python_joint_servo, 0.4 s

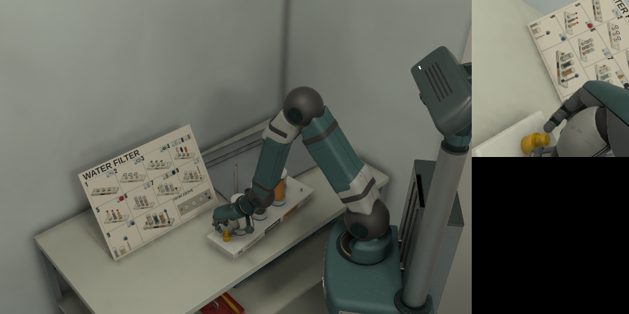R joints 22 30 138 -28 -13, 465 -159 68, 1 -16 -99, 98 -20 4, 13, tips 15 27 125, 15 67 126, 7 43 72. Torso joints 691. Base. Camera 204 1141 1378, 14 -78 -61, -99 -16 -1
arm.servo_j([0.390, 0.522, 2.411, -0.493, -0.234])
arm.gripper.move(0.013)
arm.move_thumb(0.015, 0.027, 0.125)
arm.move_index(0.015, 0.067, 0.126)
arm.move_middle(0.007, 0.043, 0.072)
torso.move(0.691)
base.move(0.000, 0.000, 0.000)

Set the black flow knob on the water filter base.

arm.servo_j([0.390, 0.494, 2.416, -0.471, -0.234])
arm.move_thumb(0.016, 0.027, 0.125)
arm.move_middle(0.006, 0.043, 0.074)
